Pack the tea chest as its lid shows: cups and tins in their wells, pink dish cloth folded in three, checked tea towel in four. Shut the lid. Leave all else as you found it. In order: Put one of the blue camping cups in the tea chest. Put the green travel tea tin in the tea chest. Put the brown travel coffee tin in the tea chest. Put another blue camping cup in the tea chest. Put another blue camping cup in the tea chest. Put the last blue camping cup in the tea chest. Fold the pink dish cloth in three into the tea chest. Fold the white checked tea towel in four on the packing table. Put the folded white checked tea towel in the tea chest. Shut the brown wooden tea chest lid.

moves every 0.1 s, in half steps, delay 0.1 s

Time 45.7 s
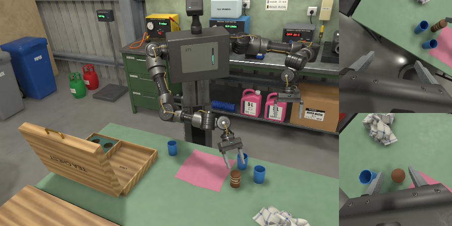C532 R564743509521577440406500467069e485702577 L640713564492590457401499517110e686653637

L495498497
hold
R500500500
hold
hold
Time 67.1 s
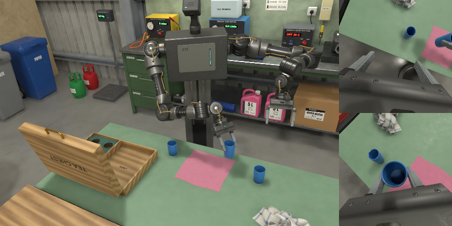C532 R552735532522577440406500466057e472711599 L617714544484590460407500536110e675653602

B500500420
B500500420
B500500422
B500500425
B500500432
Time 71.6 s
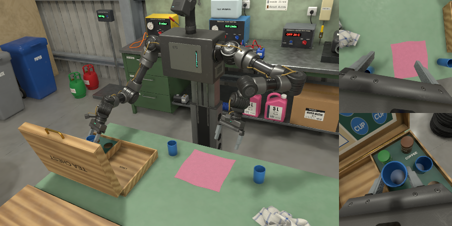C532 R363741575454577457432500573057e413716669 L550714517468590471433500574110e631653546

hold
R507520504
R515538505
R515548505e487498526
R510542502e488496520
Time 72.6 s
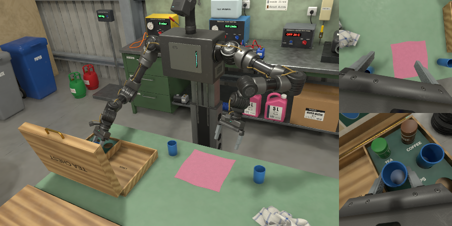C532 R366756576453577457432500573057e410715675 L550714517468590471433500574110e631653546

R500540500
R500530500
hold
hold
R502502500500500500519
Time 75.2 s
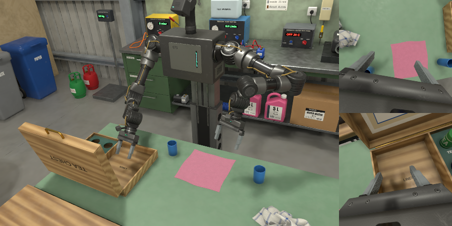C532 R417744542466577446415500553076e423713647 L550714517468590471433500574110e631653546

R598496436500484500500
R601496434500484500500
R594498439500486500500e543470439
R561498459498490500500
R525498485
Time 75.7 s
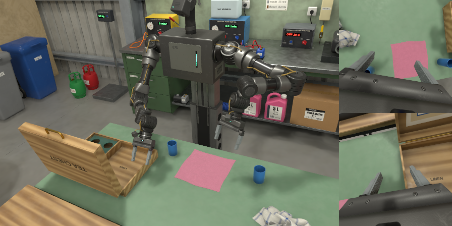C532 R444743524474577442408499540076e435706629 L550714517468590471433500574110e631653546

hold
hold
hold
hold
hold
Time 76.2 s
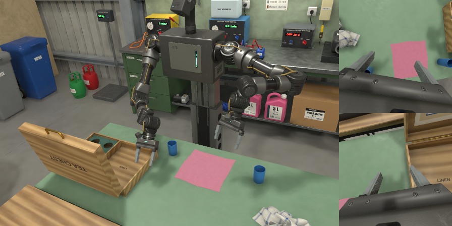C532 R445743524475577441408500539076e436706629 L550713517468590471433500574110e631653546

B500500505
B500500514
B500500526
L504500501 B500500537
R504500499 B500500547
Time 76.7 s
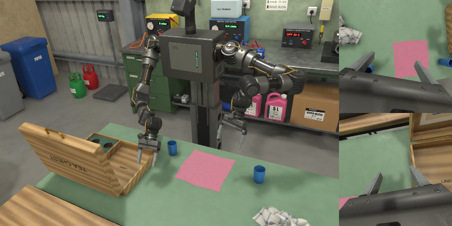C532 R452743520478577440406500535076e438706624 L557713518469590470430500571110e639653553

R504500499 B500500555
B500500563
R502498500 L502498502 B500500570
B500500576
B500500580
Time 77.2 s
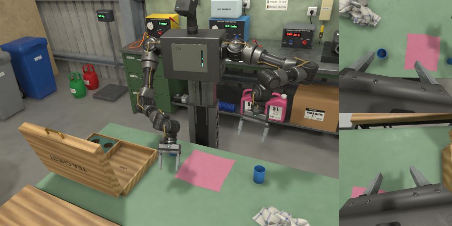C532 R482743508490577437401500516076e448706609 L585714526475590465418500557110e658653574

B500500583
B500500585
L500500502 B500500584
B500500583
B500500582
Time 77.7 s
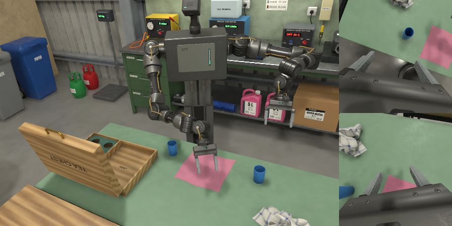C532 R532743502508577437401500487076e469706588 L625714549486590459405499530110e680652616

B500500576
B500500572
B500500564
B500500557
L496498497 B500500548
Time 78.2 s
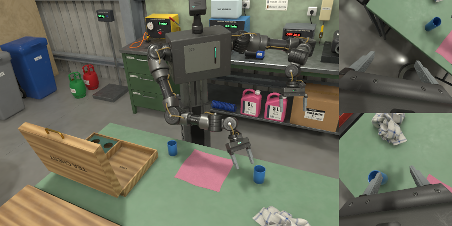C532 R579743510526577442409500459076e497706574 L655714582499590457400499502110e689652665

R496500499 B500500539
B500500528
B500500517
R496500497 L496500497
hold
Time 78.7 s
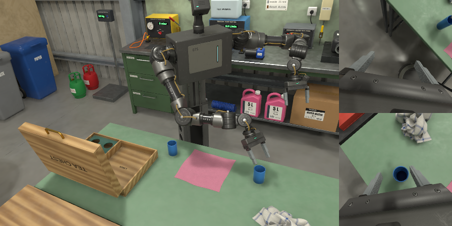C532 R596743516532577445414500450076e505706571 L664714596504590457400500491110e689653679

hold
hold
hold
R500502500
R494514491
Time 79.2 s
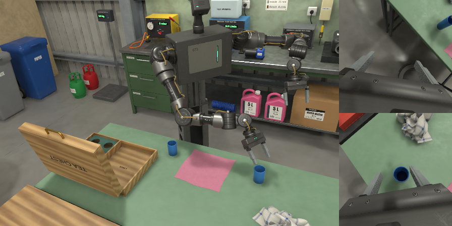C532 R596743516532577445414500450076e505706571 L663714596504590457400500491110e689653679

R488530479
R488556479
R492578488
R496582497
R498570502
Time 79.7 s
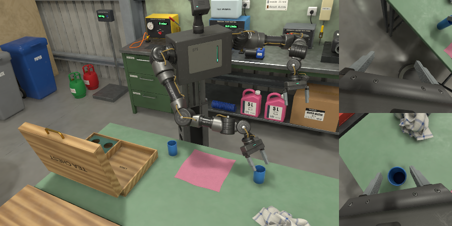C532 R594754512532577445414500450076e504706571 L663714596504590457400500491110e689653678

R500540502
hold
R500500500
hold
hold
R500498500500500500476
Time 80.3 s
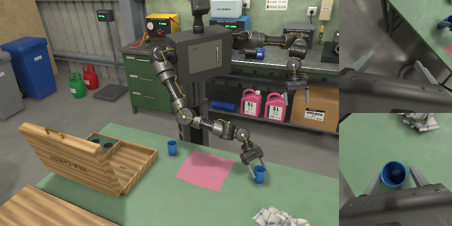C532 R594763513532577445414500450076e506707573 L663714596504590457400500491110e689653679

hold
hold
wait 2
R500500500
R500480500500500500493
R500446500
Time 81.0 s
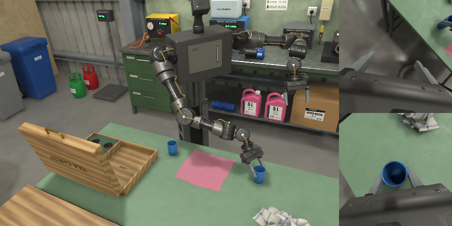C532 R594763513532577445414500450057e506707573 L663714596504590457400500491110e689653679

R500416500
R498408500500500500504
R498406500
R500408498
R502426498
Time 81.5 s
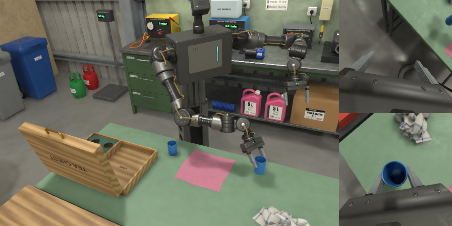C532 R594742513532577445414500449057e504706571 L663714596504590457400500491110e689653679

R500462500
hold
hold
hold
hold
hold
